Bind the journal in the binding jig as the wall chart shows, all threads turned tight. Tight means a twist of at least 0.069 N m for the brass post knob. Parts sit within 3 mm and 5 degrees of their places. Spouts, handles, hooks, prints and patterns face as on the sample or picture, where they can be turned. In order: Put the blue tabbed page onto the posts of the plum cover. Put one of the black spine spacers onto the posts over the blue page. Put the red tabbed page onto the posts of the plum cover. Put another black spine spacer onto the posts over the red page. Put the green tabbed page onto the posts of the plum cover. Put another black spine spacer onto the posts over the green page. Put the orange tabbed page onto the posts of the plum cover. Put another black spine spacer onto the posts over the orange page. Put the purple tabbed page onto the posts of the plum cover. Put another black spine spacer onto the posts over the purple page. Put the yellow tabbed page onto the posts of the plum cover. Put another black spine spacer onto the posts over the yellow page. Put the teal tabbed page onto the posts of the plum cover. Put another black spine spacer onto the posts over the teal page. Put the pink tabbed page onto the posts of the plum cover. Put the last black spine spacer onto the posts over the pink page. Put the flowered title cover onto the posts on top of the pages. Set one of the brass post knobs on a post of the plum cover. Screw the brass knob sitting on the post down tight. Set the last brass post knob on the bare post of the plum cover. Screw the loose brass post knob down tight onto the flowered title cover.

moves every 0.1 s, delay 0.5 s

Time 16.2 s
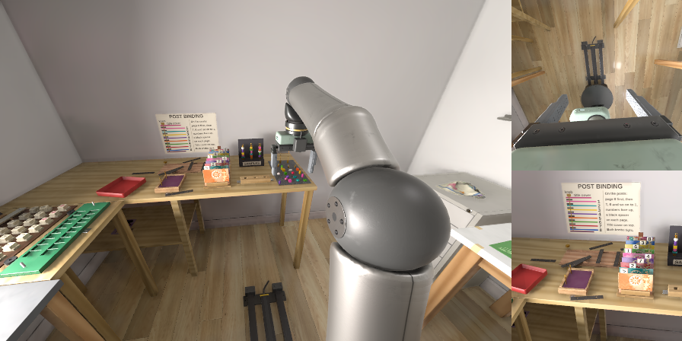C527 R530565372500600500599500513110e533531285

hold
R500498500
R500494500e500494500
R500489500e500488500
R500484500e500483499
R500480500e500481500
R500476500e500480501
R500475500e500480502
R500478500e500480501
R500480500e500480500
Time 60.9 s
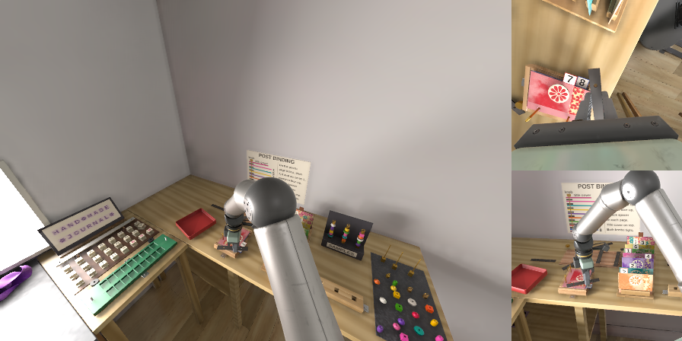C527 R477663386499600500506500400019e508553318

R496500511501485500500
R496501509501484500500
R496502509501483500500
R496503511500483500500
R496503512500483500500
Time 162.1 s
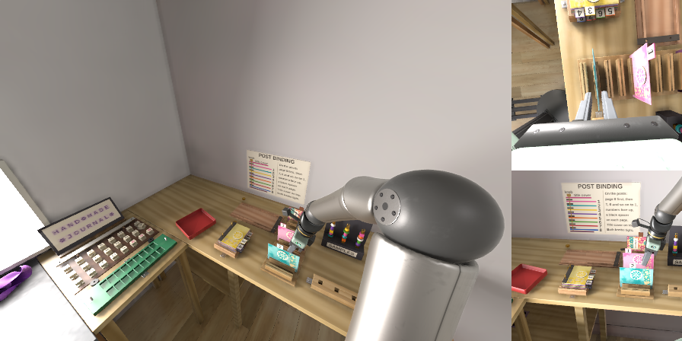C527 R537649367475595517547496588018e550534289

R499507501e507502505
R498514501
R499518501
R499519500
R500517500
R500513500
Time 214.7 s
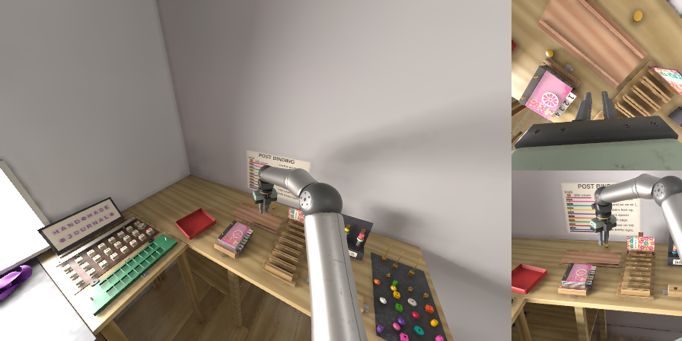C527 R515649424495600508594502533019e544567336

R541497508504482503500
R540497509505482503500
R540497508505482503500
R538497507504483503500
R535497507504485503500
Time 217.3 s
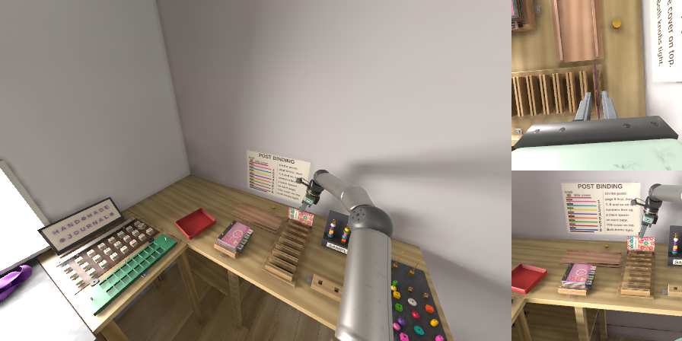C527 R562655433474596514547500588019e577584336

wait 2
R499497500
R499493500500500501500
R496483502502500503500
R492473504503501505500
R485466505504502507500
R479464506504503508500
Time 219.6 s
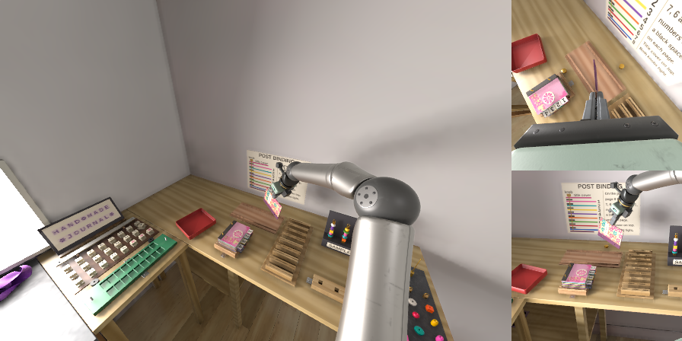C527 R520627424474584547588501547001e556547313

R477508485506513508500
R481507486505512510500
R484507488505510511500
R487506491506508513500
R489506493505507514500
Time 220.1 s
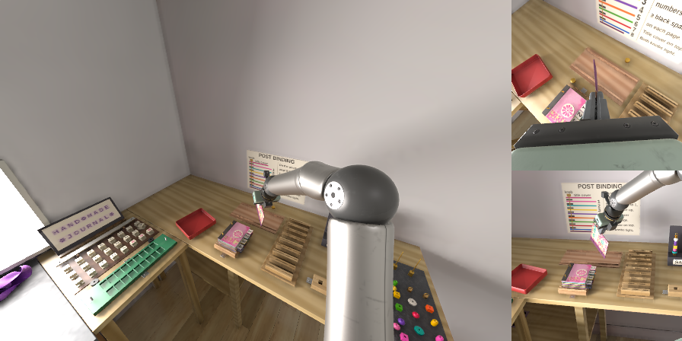C527 R502631414484576562598507517001e534539304

R492505494504505515500e496500501
R493506496504504515500e503501504
R494507496503503516500e509503508
R496507497502502517500e511504511
R496507497501501517500e512504513
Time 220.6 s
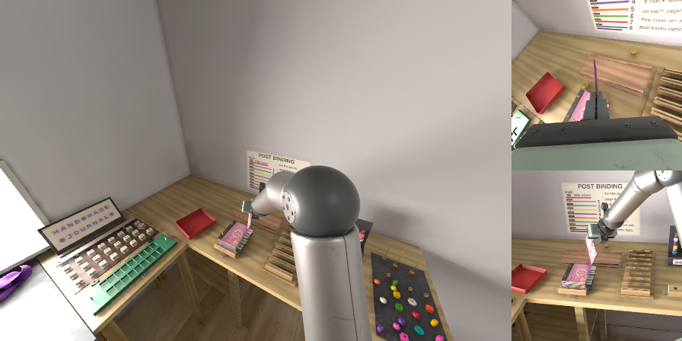C527 R494635408481567572597526502001e521537298

R495508498501501517500e512506514
R495509498500500517500
R496510498499500517500
R496511497499499517500
R495512497499499518500
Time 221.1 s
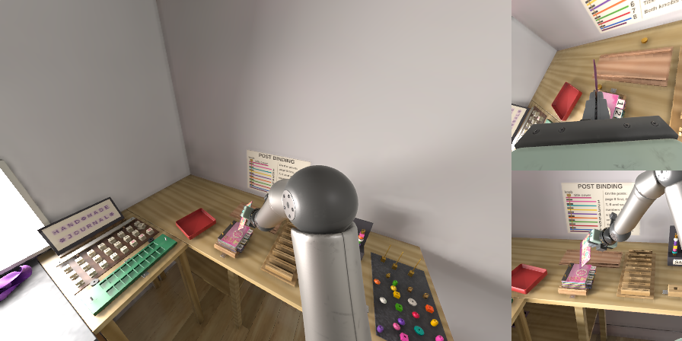C527 R491639405465553577582557498001e525539303

R496513497498499518500
R496514497497498517500
R495515496496498517500
R495516496496498517500
R495517496496498516500
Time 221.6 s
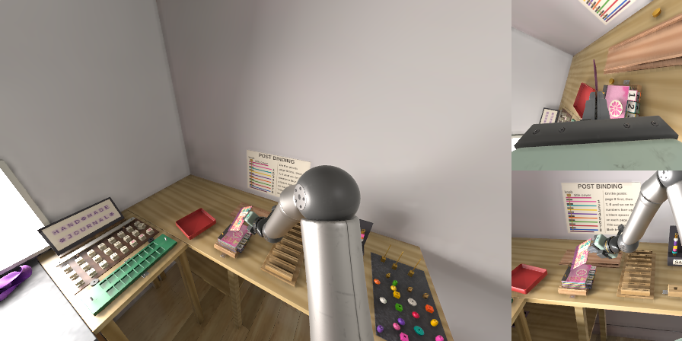C527 R488644404451542577562578497001e532544313

R495516497497498514500
R496511497498498510500
R498507498498498506500
R499504499499499503500
hold
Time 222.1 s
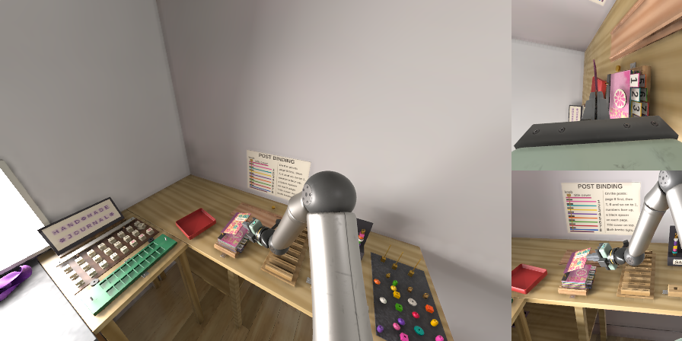C527 R486652402437528572534594493001e539555326

hold
hold
hold
R500501500
R500503500
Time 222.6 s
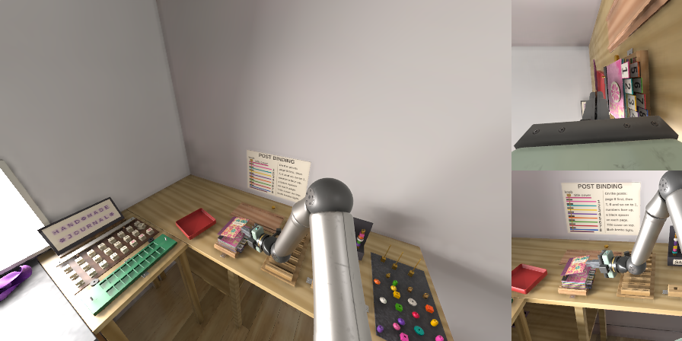C527 R484657401432522570520597490001e542560331

R501506499
R501509499501499500500
R501509500
R500508500
R500507500499500499500
R500505500
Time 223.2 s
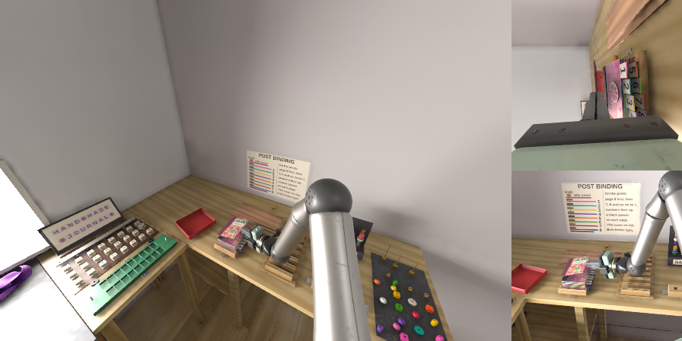C527 R485658401432522570521597490001e542561332

R500502500
hold
hold
hold
R500500500500500499500
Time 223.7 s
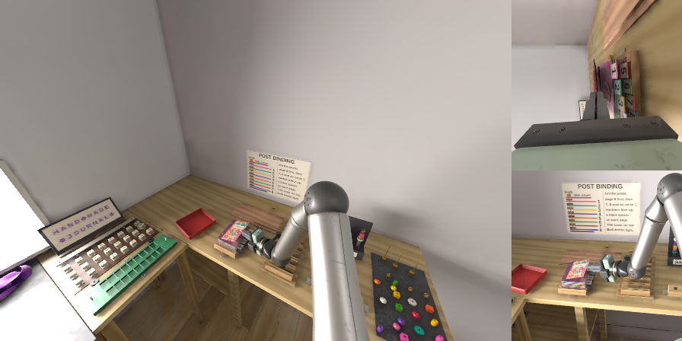C527 R485662401431522569521597490001e543564334

R500500500500500499533
hold
R500500500500500500500
hold
R500500500499500500500
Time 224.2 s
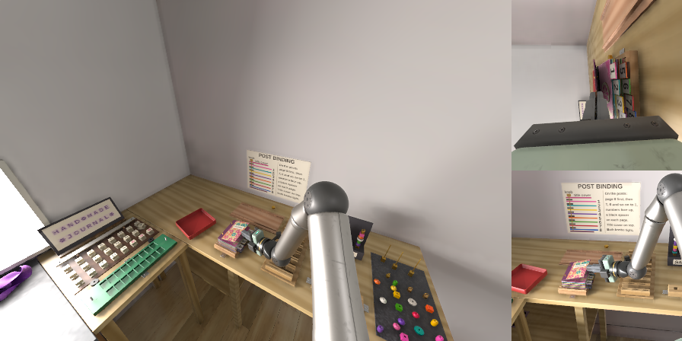C527 R485662401431522569522597490001e543564334

R500501500496501499500
R500501501493501497500
R499502501489501495500
R502502499487501493500e491482485
R505502495486501491500
R508501491486501490500
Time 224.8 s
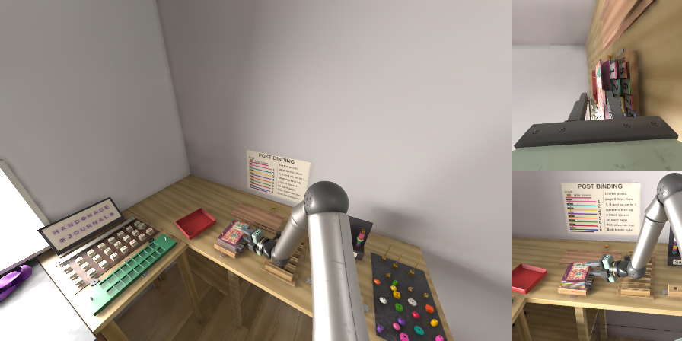C527 R485662401432526569523596486034e542563333

R511499489487501489500
R511495489489500489500
R509491491491500488500
R508490495494501486500
R505492498500501485500
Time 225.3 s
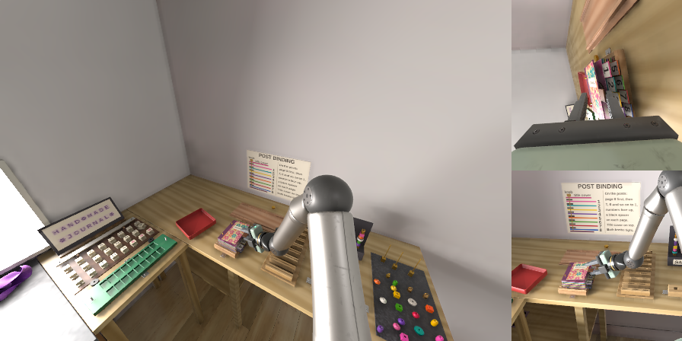C527 R487663399440552560537585463034e539554325

R503495499504500485500
R502497500507499485500
R502497503508499484500
R501496504507500484500
R500495504505499483500
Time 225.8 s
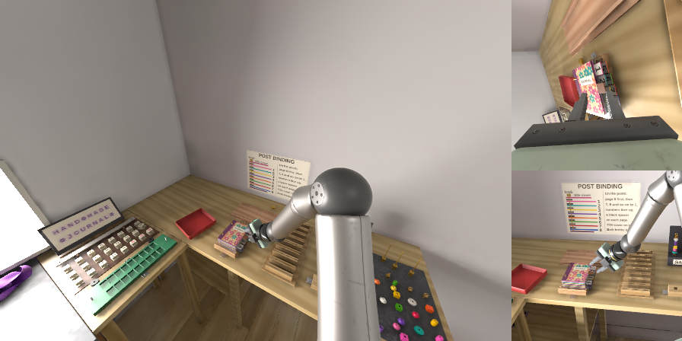C527 R491659395455570555554571454034e537545314

R498494505503498483500
R495494509500498484504
R493494512497497484500
R490494517495496485500
R485494523493494487500
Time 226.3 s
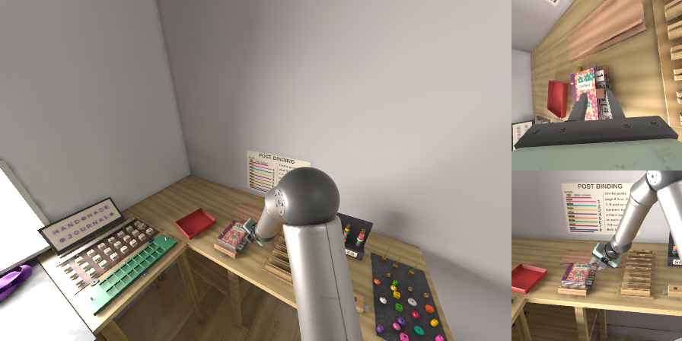C527 R492657396475574563574556463034e517542306

R482496529491493489500
R481500534490492490500
R479506535490490492500
R480512534490488493500
R483516532490487494500
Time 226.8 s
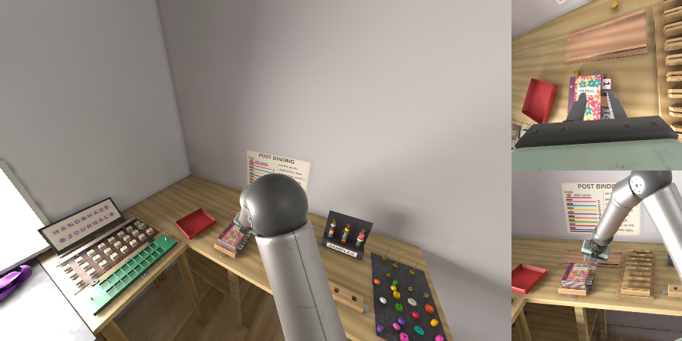C527 R487654405493582557590531468038e510545307

R485520529491487495500
R488523526491487495500
R489525523490487495500
R491526519490487496500
R492525516490487497500
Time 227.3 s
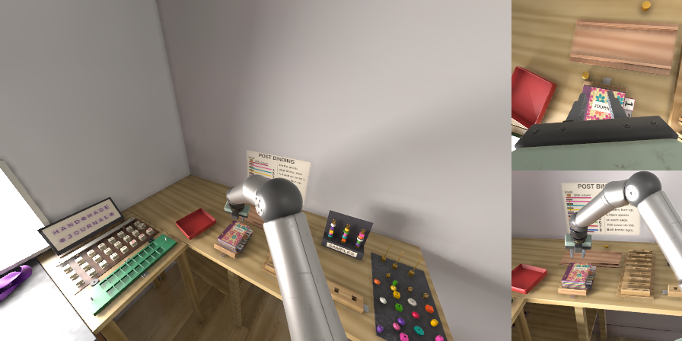C527 R475659424497593537598509485038e513561328

R494521512492489498500
R497515508495493499500
R499507504497496499500
hold
hold
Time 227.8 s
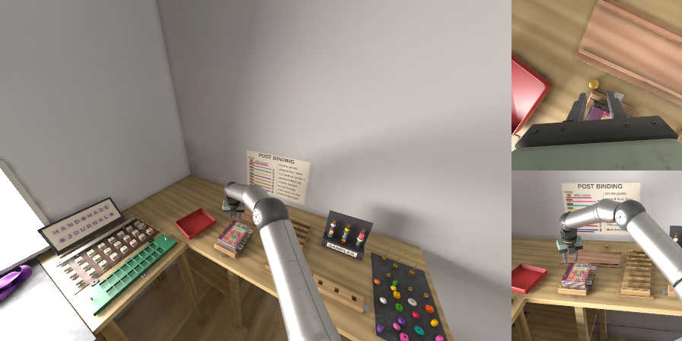C527 R470672434498598519600501507038e510589345

hold
hold
hold
hold
R500504501
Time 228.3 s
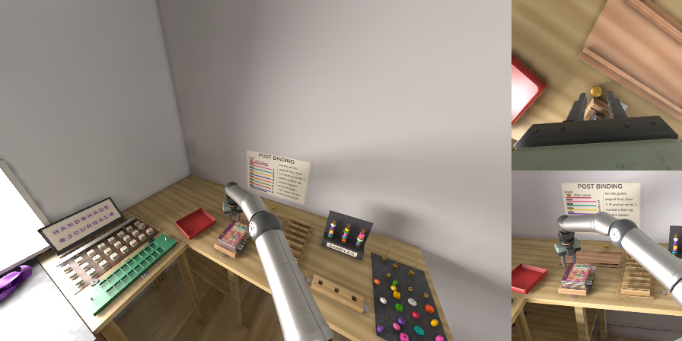C527 R470676436498599513599500514038e508600348

R499509502
R499514502
R500515502
R500512502
R500508501
R500503501
hold
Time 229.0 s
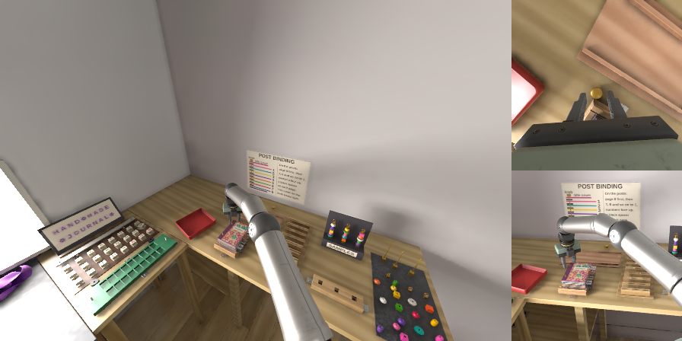C527 R469680437498599513599500514038e507603348

hold
R500500500500499500462
hold
hold
hold
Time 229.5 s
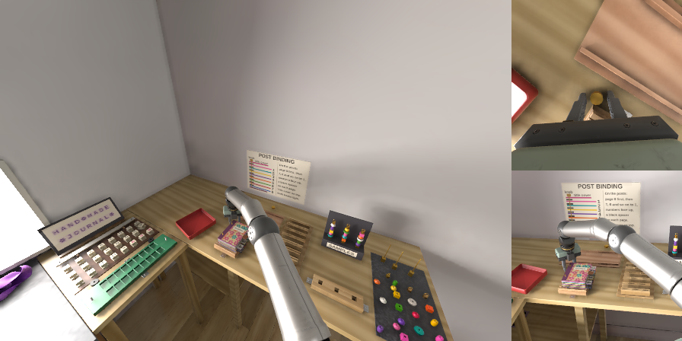C527 R469683438498599514599500514038e507607349

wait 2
R500497500
R500492500
R500484500501500500500
R500478499
R500473496502500499500
R499471492503499499500
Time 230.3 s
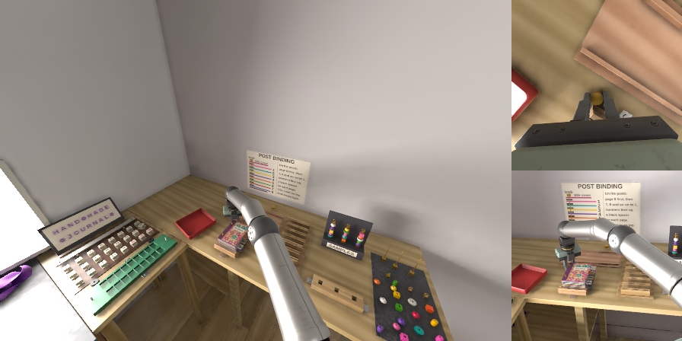C527 R469683438498599513599500515023e507606349

R498470485503499499500
R498473479501500499500
R498478474499501499500e507464485
R499483472498501499500e507469486
R499489477498501500500e505477489
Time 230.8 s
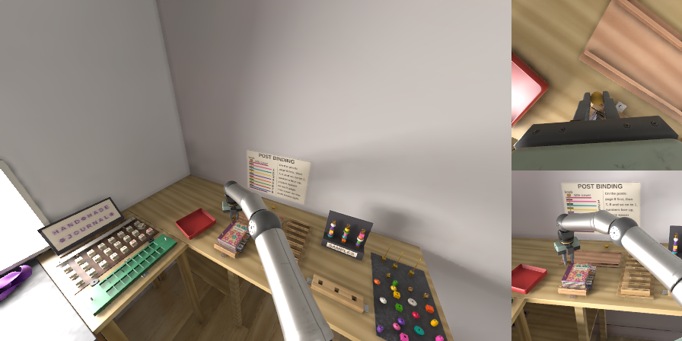C527 R469669435499598518599498516023e508594346

R499494484498500500500
R499497492
R499498498499500500500
hold
R500501500
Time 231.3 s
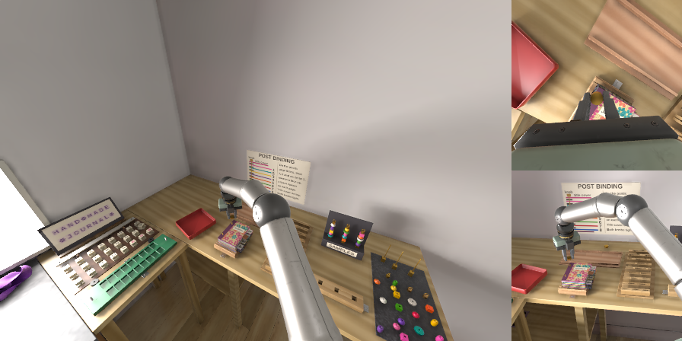C527 R469660423500599517599497514023e511575339

hold
hold
hold
R500504500
R500508500
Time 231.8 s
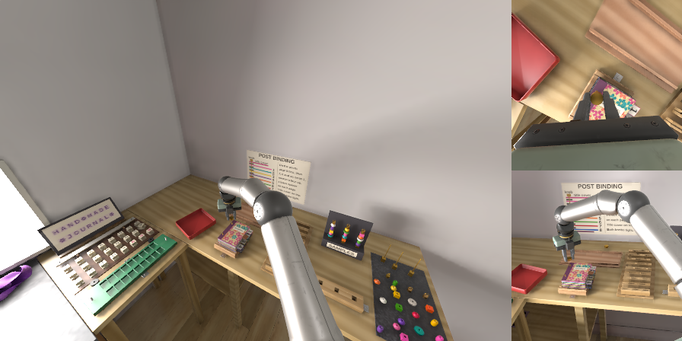C527 R468659421500599515599497515023e512574338

R500512500501500500500
R500513500
R500512500
R501509501
R501506500
R500504500
hold
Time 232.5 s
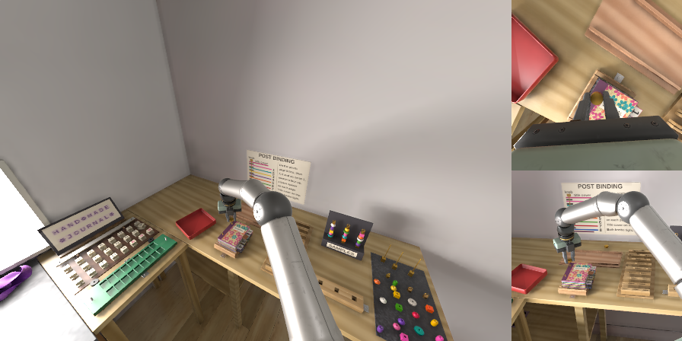C527 R468663421500599516599497515023e511575338

R500501500500500500500
hold
hold
R500500500500500500510
hold
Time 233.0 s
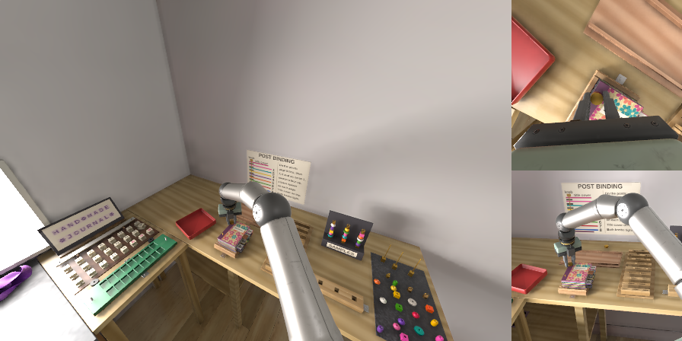C527 R468667421500599516599498515023e511576339

hold
R500500500
R500500500500499500500
R500500500499497500500
R500500500498494499500
R500500500497490499500
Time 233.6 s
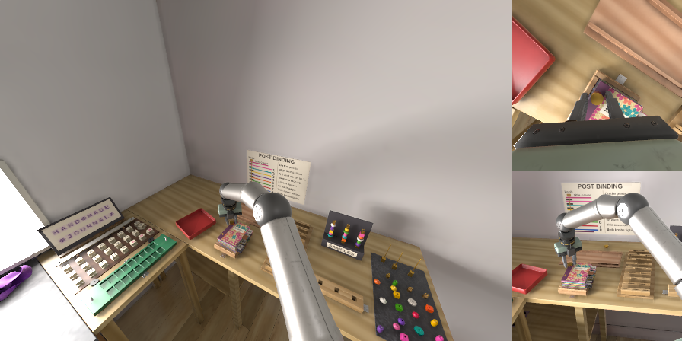C527 R468667421500599516599498515033e511576339

R500500500496487499500
R501500500496485499500
R500500500495484499500
R500499500495484499500
R500500500495485498500
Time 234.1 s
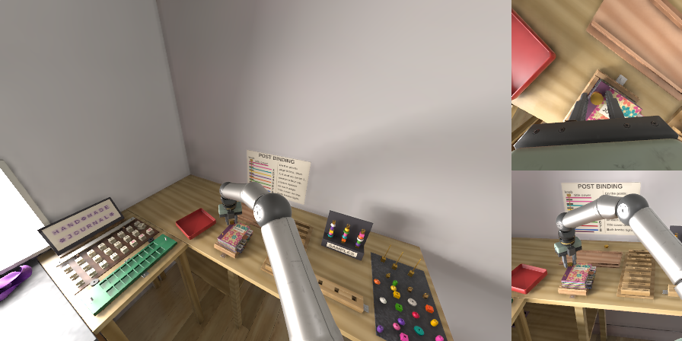C527 R468667421499599513597498524033e512578340

R500500500496486498500
R499501499497489499500
R500500499498493500500
R500500500498496500500
R500500500499498500500
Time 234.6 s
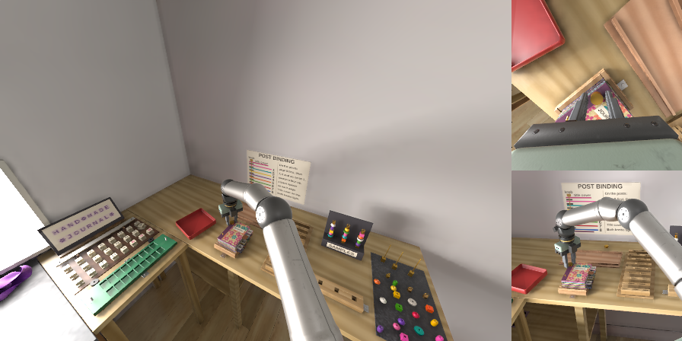C527 R469667421499600504586499551033e513584343

hold
hold
hold
R500500500500500500486
hold
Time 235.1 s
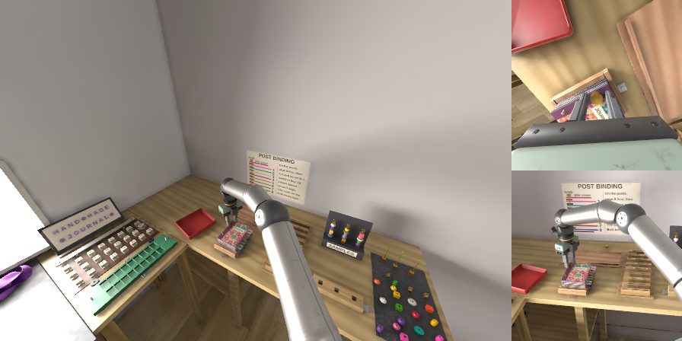C527 R468667421500600500578500562033e512587345

hold
hold
hold
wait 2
R500501500
hold
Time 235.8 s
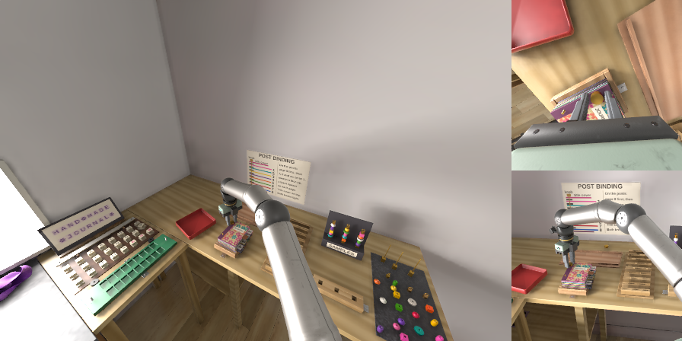C527 R468667421500600500578500562023e513587345

hold
R500501500500521500500
R500501500500542500500
R500501500500548499500
R500501500500549500500
R500501500500549500500
R500501500500549500500e495499499
R499501500500549500500
R499501500500549500500
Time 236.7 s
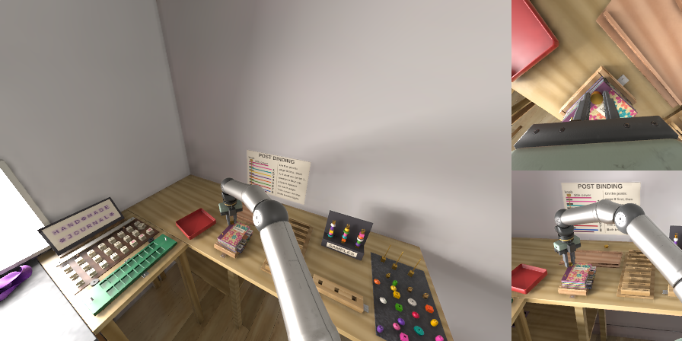C527 R468667421500600500598500517023e510586344

R499501500500548500500
R499501500500549500500
R499501500500549500500
R499501500500549500500
R499501500500549500500
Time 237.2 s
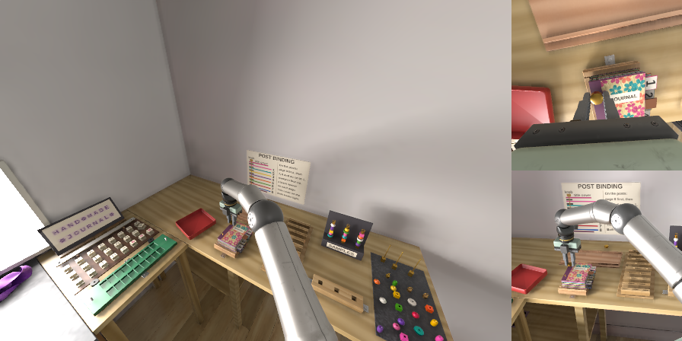C527 R469667421500600500572500431023e506585342

R499501501500545500500
R500501501501528500500
hold
R500501500500501500500
hold
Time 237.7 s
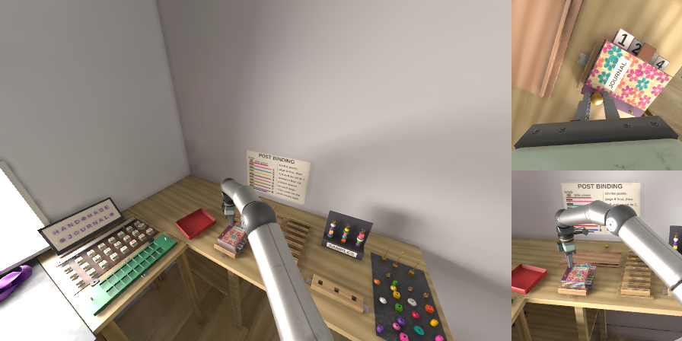C527 R468667421500600499478500402023e502585340

hold
R500501501500477500510
R500501501500455500500
R500501500500448500500
R500500500500447500500e512501505
R500499500500447500500
